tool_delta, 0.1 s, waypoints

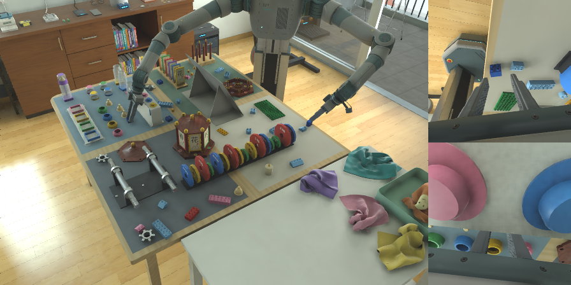R -485 1223 1693, -33 93 -18, 49 0 -87, 31. L 551 1163 1625, -39 85 34, -64 2 -77, 50. Base. Camera 2024, 0 64 77, 100 0 0

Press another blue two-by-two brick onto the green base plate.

R500500501501500501469 L519493509501481504500 B500500500
